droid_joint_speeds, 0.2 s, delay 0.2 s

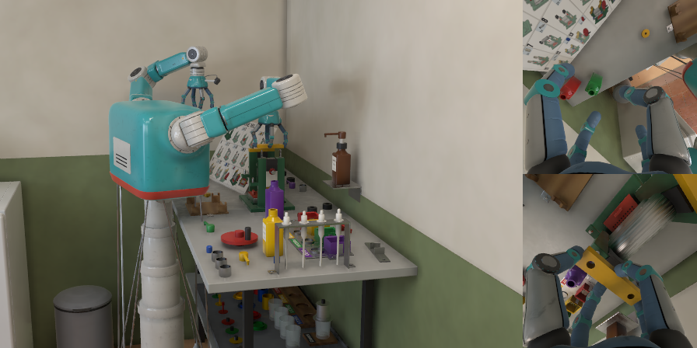R joints 107 49 -80 105 113 -86 95, 398 -101 242, -3 2 -100, 96 -29 -3, 93, tips 0 -49 123, 17 0 123, 0 57 123, -14 0 122. L joints 91 93 -50 120 -56 110 -34, 310 348 344, -1 0 -100, -1 -100 0, 38, tips 0 25 123, 63 0 123, 0 -27 123, -63 0 123. Torso joints 456. Base. Camera -792 -2230 646, 47 86 -21, 88 -48 0

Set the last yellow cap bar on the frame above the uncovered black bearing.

[0.01, -0.01, -0.03, 0.02, -0.05, -0.03, 0.00, 0.38, 0.000, 0.000, 0.000, 0.000, 0.000, 0.000, -0.005, 0.000, 0.000, 0.000, 0.000, 0.000, 0.00, 0.00, 0.00, 0.00, 0.00, 0.00, 0.00, 0.70, 0.000, 0.000, 0.000, 0.000, 0.000, 0.000, 0.000, 0.000, 0.000, 0.000, 0.000, 0.000, 0.000, 0.000, 0.000, 0.00]
